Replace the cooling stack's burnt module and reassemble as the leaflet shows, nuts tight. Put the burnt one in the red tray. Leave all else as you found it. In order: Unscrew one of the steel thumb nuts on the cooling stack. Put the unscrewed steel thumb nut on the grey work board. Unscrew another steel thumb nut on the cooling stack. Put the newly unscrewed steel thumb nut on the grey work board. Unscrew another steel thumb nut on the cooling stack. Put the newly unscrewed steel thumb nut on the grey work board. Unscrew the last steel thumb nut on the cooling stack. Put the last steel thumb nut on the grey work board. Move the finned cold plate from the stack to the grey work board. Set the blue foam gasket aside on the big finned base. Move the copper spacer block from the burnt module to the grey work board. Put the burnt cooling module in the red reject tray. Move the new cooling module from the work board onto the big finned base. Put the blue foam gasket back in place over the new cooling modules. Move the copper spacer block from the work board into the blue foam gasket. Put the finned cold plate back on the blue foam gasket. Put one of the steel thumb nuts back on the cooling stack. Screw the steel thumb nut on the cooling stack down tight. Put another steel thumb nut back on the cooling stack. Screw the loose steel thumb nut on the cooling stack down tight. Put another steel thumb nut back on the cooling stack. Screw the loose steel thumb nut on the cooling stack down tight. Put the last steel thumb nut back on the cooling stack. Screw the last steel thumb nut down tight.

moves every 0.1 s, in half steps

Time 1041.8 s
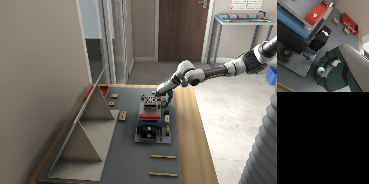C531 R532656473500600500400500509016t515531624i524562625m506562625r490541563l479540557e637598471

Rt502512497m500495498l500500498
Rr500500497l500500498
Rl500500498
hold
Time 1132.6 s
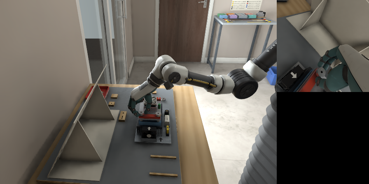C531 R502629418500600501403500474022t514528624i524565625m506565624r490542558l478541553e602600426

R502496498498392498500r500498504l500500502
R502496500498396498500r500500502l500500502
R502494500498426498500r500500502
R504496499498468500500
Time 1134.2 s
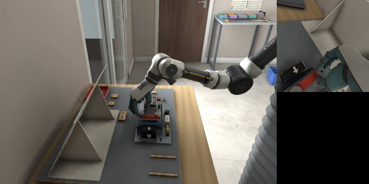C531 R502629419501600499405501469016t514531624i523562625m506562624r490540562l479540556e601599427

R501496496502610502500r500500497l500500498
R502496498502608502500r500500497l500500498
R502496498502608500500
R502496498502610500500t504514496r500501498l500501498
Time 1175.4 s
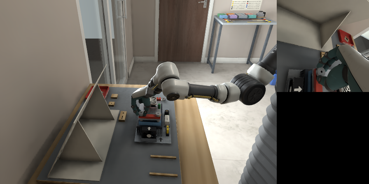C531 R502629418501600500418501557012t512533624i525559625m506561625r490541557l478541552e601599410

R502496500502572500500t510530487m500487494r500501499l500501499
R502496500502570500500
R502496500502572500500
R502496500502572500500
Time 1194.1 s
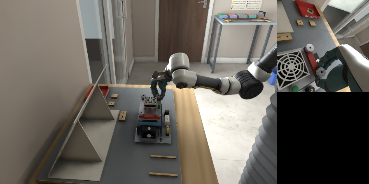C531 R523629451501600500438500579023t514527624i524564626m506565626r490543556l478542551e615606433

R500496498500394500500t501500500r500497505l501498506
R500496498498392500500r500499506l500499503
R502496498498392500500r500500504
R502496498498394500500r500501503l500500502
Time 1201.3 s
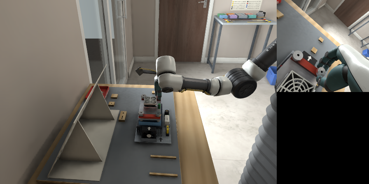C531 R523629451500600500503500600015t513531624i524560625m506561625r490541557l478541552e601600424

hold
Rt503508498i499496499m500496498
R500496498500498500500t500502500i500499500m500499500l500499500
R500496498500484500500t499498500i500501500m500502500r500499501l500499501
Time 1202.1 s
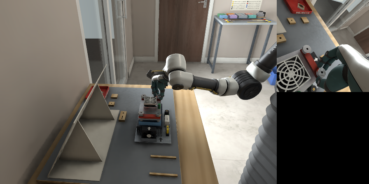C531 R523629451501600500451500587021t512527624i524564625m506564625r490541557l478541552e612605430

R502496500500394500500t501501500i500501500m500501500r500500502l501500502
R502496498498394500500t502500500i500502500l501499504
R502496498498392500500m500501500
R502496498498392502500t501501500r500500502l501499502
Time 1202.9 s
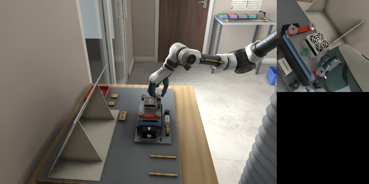C531 R523629451500600501410501456022t514528624i524566625m506565625r490541561l478540557e622594470

R500494498496440501500r500500502l500500502
Rt501499500r500500502
Rr500500502
Rr500500502
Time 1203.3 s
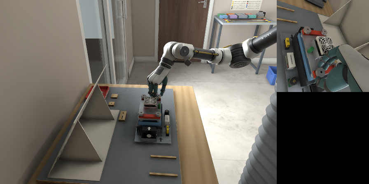C531 R523629451500600500425500434023t515527624i524566625m506565625r490541564l478540559e619590473

Rt500504500i500495500m500495500r500499502l501499501
R502498500500502500500
R502498500502504500500t500504500i500495500
R502498498502504500500t500501500i499499500m500500499
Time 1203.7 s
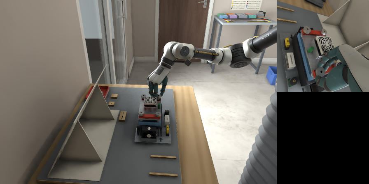C531 R523629451500600500424500435017t515530624i524562626m506562626r490540566l479539560e619590473

R502498498500510500500t500506498i499497498m500498498r500500499l500501498
R502498498500542500500t501512497i498495498m500495498r500500497l501500497
R502498498500576500500t501510497i499496498m500496498
R502496498500596500500i499495499m500497499r500500497l501500497
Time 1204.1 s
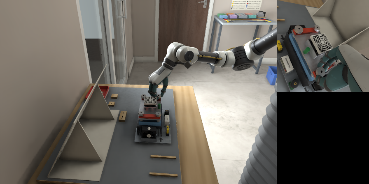C531 R523629451500600500409500459015t515531624i524562625m506561624r490540564l479539557e623594470

R500496498502602500500t501510497m500497499r500500497
R500498498502604500500t501511497i499493498m500496499l500500498
R500496498502606500500m500495499r500500497l500500498
R500496498502608500500t502511497m500495498l500500498
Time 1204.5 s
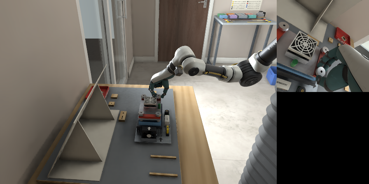C531 R523629451500600499405501531015t515531624i524562625m506561625r490540561l479539555e623605451

R500498498502606500500r500501497l500501498
R500496498502606500500m500496498l500501498
R500496498504608499500
R500496498504606497500t502512496r499501498l500501499
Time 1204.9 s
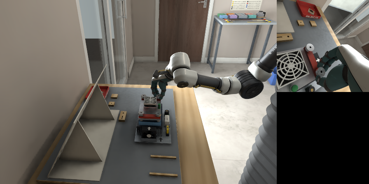C531 R523629451500600499453500588015t515531624i524561625m506560624r490541558l479540552e612605430

R500496498502604498500
R500496498502572500500
R502494500502532500500r500502499l500501499
R502494500
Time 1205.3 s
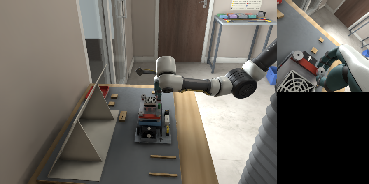C531 R523629451500600500502500600015t514531624i524561625m506561624r490541556l478541552e601600424

hold
Rt503510497i499496499m500496499
Rt501504499i500498499m500499499
R502496500500494500500t500499500i500501500m500501500r500499500
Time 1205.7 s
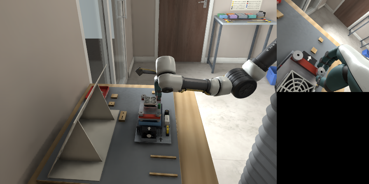C531 R523629451500600500502500600016t514530624i524562625m506561624r490543556l478542551e601599424

R502496500500462500500t500498500i500502500m500502500
R502496500498424500500
R504498499500400500500m500501500
R504496499500394500500
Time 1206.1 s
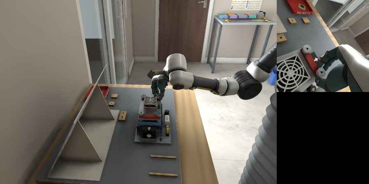C531 R523629451501600500458500591020t515528624i524563625m506563625r490542556l478542551e610605429

R504496499500394500500
R502496498498394500500
R502498498498392500500
R502498498498392500500
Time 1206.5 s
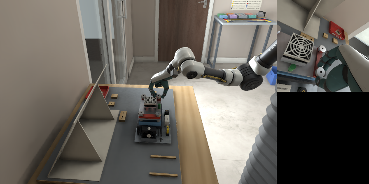C531 R523629451501600501404501527020t514528624i524563625m506563625r490542556l478542551e621606448

R502498498498392500500
R501496496498392500500t500501500i500501500m500501500r500500501l500499501
R502496498496396501500
R502496498496400501500
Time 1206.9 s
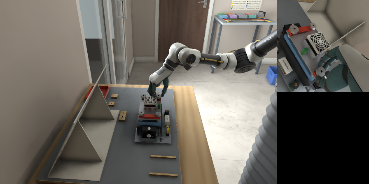C531 R523629451501600501408501462020t514529624i524564625m506564625r490542557l478541552e623595469

R500494498496426501500
R499496496498464500500r500500502l501500501
hold
R504496497l501500502
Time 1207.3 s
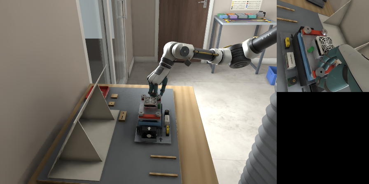C531 R523629451500600501425500434021t514529624i524564625m506564625r490542558l478541553e618591473

Rl500500501
Rt501500501m500500501r500499503l500499503
Rt501504501i500496501m500496501r500498507l500498506
R500498498500504498500
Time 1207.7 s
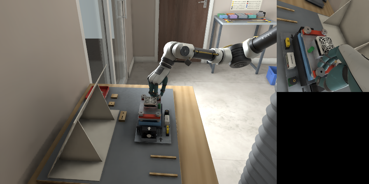C531 R523629451500600500425500434018t515530625i524563626m506563626r490540563l478539557e619590473

Rt500505500i500496500m500496500
R502498498500506500500t501506498i499498499m500499499
R502500500500528500500t501512496i499497498m500497498r500501498l501501498
R502500500500564500500t502516495i498495498m500495497r500500497
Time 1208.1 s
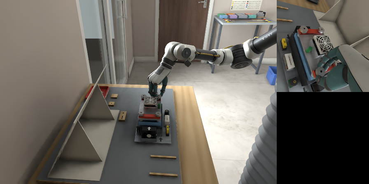C531 R523629451501600500416501446015t514532624i524563625m506561625r490540565l479539558e620591473

R502498498500590500500t502514495i499493497l501501497
R501496496502600502500t502514496i499492498m500494498r500500497l501500498
R499496496502606502500r500500497l500500498
R499496496502608500500i498492498l500500498
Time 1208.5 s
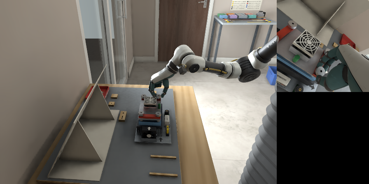C531 R523629451500600499401500515014t514532624i524562625m506561625r490540561l479540555e624602459

R499496496502606500500t503514496r500500497l500500498
R499498496502606500500
R500498498502606500500r500501497l500501498
R500496498502608500500
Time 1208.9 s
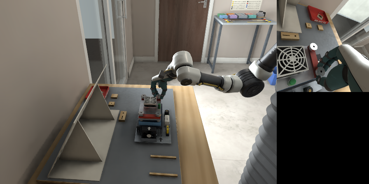C531 R523629451500600499439501579015t514532624i524562625m506560625r490540558l479540553e617607436

R498496498502606498500
R498496498502608498500t504515496r499501499l500501498
R500496498504586497500
R500496498502548500500
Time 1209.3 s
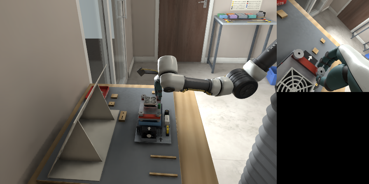C531 R523629451500600500497500600015t513531624i524562625m506560625r490541557l478542551e602600424

Rr500501499
R500496500500502500500
hold
hold
R500496498500498500500t503509498i499496499m500497499
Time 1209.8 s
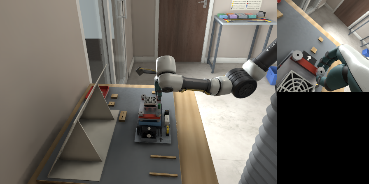C531 R523629451500600500503500600015t513531624i524562625m506560625r490542556l478542551e601599424

R500496498500490500500t500501500i500499500m500499500
R500496500500454500500t500498500i500502500m500502500
R500496500500416500500t500496500i500504500m500504500
R502498500500396500500
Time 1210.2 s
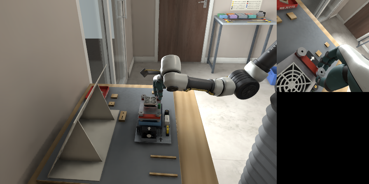C531 R523629451500600500482500598018t513529625i524563626m506562625r490542556l478542551e607603427

R504496499500392500500i500502500
R504496499500394500500
R502496498498394502500m500501500r500500501
R502496498498394502500t501500500r500498503l500499501
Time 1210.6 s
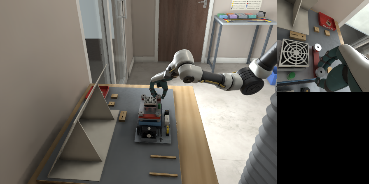C531 R523629451501600500419501558023t513527625i523566626m506565625r490542556l478542551e620607443

R502496498498392500500m500501500r500498506l501498505
R502496498498392500500l500498504
R502496498498394500500
R502496498498398500500r500500502l501498503
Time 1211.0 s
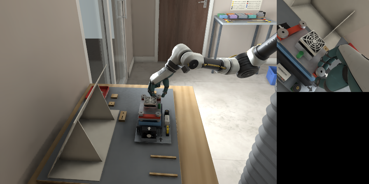C531 R523629451500600501403501475024t514527625i524566625m506566625r490540562l478540555e624597466

R500496498498404500500t501501500r500500502
R500494498496432501500r500500502
Rr500500502l500500501
Rr500500502l500501501
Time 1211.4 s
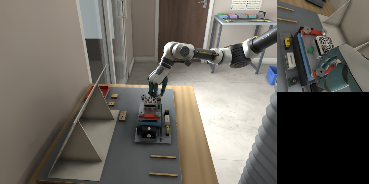C531 R523629451500600500425500434023t515528625i523566625m506566625r490540564l479538558e619590473

R502496498500500500500
Rl500501501
Rt500504500i500496500m500496500l500501501
R500498500500502500500t500506500i500495500m500495500
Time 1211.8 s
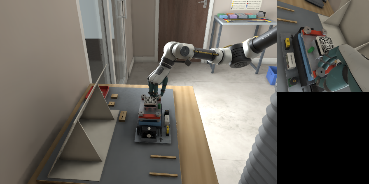C531 R523629451500600500425500434022t515528625i524565626m506565625r490540566l479539559e619590473

R500498500500504500500t500503500i500495500m500495500l500500501
R502498498500504500500t500504498i500499499m500500499
R502498498500506500500t501509497i499497498m500498498r500501498l500500498
R502498498502534500500t501515495i499495497m500496497r500500497l501500497
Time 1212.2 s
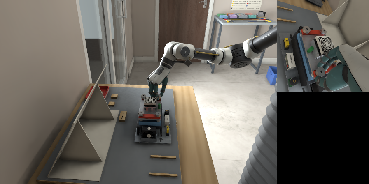C531 R523629451500600500423500436018t515530624i524562625m506562625r490540566l479539560e619591473

R502496498502570500500i499494498m500495498
R501496496500592500500r500500497l501501497
R499496496500602500500t502513497r500500497
R499496496500606500500l500500498
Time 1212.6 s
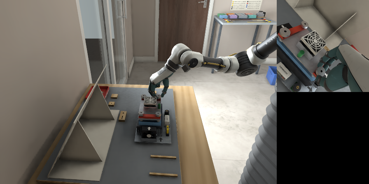C531 R523629451501600499401501490016t514531624i524562625m506562624r490540561l479540555e624599464

R500496498502608500500r500500497l500500498
R498496498502606500500
R498496498504606499500t503513496r500501497l500501498
R500496498504608499500
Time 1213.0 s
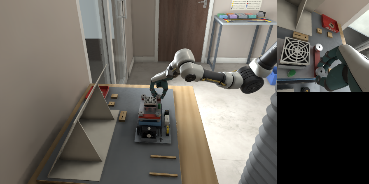C531 R523629451500600499415501553016t514531624i524562625m506562624r490540559l479540553e619607440

R500496498502608500500
R498496498502606500500r499501499l500501499
R498496498502606500500
R500494498502580500500
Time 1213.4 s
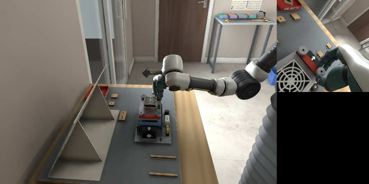C531 R523629451500600499486501599016t514531624i524562625m506562624r490541557l478541552e605602426

R500494500502538498500r500501499l500501499
R500496500502510498500
hold
Rt504513496r500501499
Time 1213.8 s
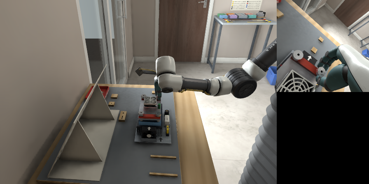C531 R523629450501600500503500600016t514531624i524562625m506562625r490542556l478542551e601599424

Rt502506498i500498499m500498499
R500494500500496500500t500499500i500501500m500501500r500499500
R500496500500470500500t500498500i500502500m500503500r500499501
R500496500500430500500t500498500i500502500
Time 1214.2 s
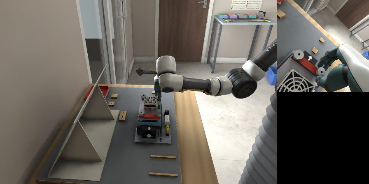C531 R523629451501600500500500600018t514529624i524563625m506563625r490542556l478542551e602600424

R504496499500404500500
R506496499498394502500
R504496499498394502500
R502496500500394500500r500500501l500499501
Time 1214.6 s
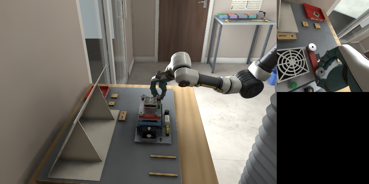C531 R523629451500600500430500572022t514528624i524564625m506565625r490542557l478542551e616607436

R502496498500392500500
R502496498498392500500
R502496498498392500500r500499504l501499503
R502496498498392500500t501500500i500501500m500501500r500499504l501499504
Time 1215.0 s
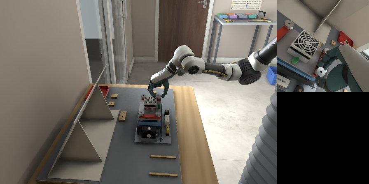C531 R523629451501600501400501502022t514528624i524564625m506565625r490541558l478541552e624602459

R502496498498396500500r500499504
R502496498496400501500r500500504l500499504
R500494498496420501500r500500502
R500494498498458500500r500500502
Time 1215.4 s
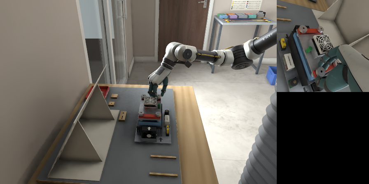C531 R523629451500600501418501443023t515528624i524565625m506566625r490541563l478540557e620591472

R499496496498486500500i500501501m500500501r500500502l501500501
Rl501500501
hold
R502496500i500495500m500495500r500500501l500500501
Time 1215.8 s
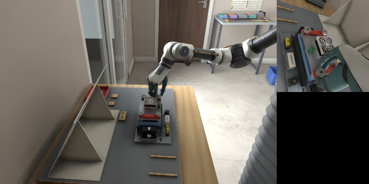C531 R523629451500600500425500434024t515527624i524566626m506566626r490541565l479539559e618590473

R502496500500502500500i500494500m500494500
R502498500500504500500i500494500
R502498498500506500500t501505499i499499499m500499499
R502498498500522500500t501510498i499497498m500497497r500500498l500500498
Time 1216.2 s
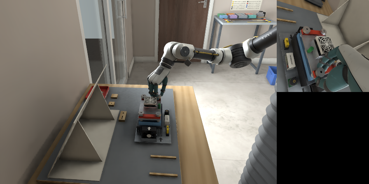C531 R523629451500600500423500436019t515528624i524561626m506562626r490541566l479539559e619591473

R502498500502556500500t501515497i499495498m500495497r500500497
R502496498502584500500l501500497
R502496498500598500500i499493498m499494498r500500497
R500496498500604500500m499493498r500500497l501501498
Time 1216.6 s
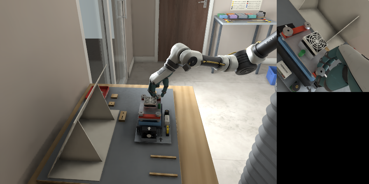C531 R523629451501600499401500483015t514531624i524561625m506562625r490540563l479540557e624598465

R500498498502606500500l500500498
R500496498502606500500t503512496r500500497l500500498
R500496498502608500500
R500496498502606500500m500495498r500501497l500501498
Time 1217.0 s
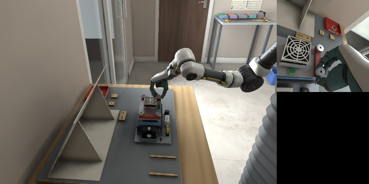C531 R523629451500600499417501556015t514531624i524561625m506560625r490540559l479540554e620607442

R500496498504606497500
R500496498502606498500
R500496498502606498500m500496498r499501498l500501498
R500496498502594498500
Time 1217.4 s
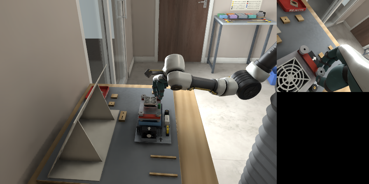C531 R523629451500600499479501598015t514531624i524560625m506560625r490541557l478541552e606603427

R500496498502554500500
R502494498502520500500
hold
hold
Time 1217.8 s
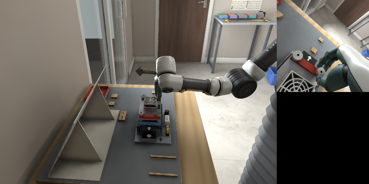C531 R523629451500600500503500600015t513531624i524561625m506561625r490542556l478542551e601600424

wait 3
R500494498
hold
hold
R502494498500498500500t503508498i499496499m500497499r500501500
R502494498500490500500t501502500i500499500m500499500r500501500
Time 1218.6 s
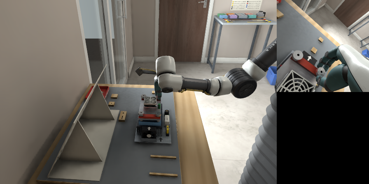C531 R523629451501600500502500600015t514531624i524561625m506561625r490542556l478542551e601599424

R502494500498454500500t500498500i500501500m500501500r500499500
R502494500498418500500t500497500i500502500m500503500r500499500
R502496500500398502500
R502498500500394502500i500502500
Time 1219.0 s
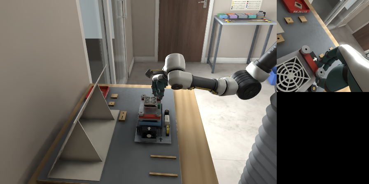C531 R523629451501600500464501593020t514528624i524562625m505563625r490541556l478542551e611605430

R504498499500392500500
R504496497500394500500
R502498498498394500500
R502498498498394500500i500501500l500500501
